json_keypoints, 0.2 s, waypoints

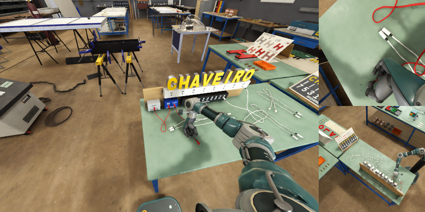R 411 -295 36, -87 -19 -45, 36 37 -86, 10, tips 17 29 107, 17 65 108, 7 43 74, -10 40 66, -21 39 59. Base. Head -11 46. Camera 133 -21 668, 68 -14 -72, -20 -98 0
{"arm": {"points": [515.1, -272.2, 90.1, 405.1, -301.1, 49.0, 416.0, -289.8, 23.0], "thumb": [17.5, 29.1, 106.6], "index": [17.4, 65.5, 108.3], "middle": [6.5, 43.4, 74.4], "ring": [-9.7, 40.3, 66.1], "little": [-21.0, 39.3, 59.5]}, "base": [0.0, 0.0, 0.000], "head": [-0.200, 0.799]}

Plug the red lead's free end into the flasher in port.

{"arm": {"points": [509.6, -273.9, 91.8, 404.3, -313.1, 47.1, 412.0, -294.7, 23.5], "thumb": [16.7, 28.5, 106.4], "index": [17.5, 65.1, 108.5], "middle": [6.5, 43.6, 73.7], "ring": [-9.8, 40.5, 65.4], "little": [-21.5, 39.1, 59.0]}, "head": [-0.199, 0.799]}
